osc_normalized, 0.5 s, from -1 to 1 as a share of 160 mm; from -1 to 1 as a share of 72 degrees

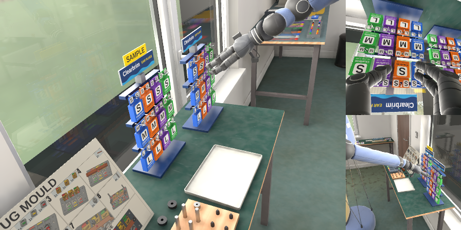R 866 -431 287, 79 26 -55, -31 95 1, 58, tips 0 -41 177, 15 39 178, -15 39 178. Base. Camera 325 494 692, 57 -65 -50, -80 -59 -13

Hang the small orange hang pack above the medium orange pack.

[0.020, 0.006, 0.096, -0.047, -0.076, 0.004, 0.66, 0.000, 0.043, -0.006, 0.000, -0.035, 0.000, 0.000, -0.043, 0.001, 0.000, 0.000, 0.000]
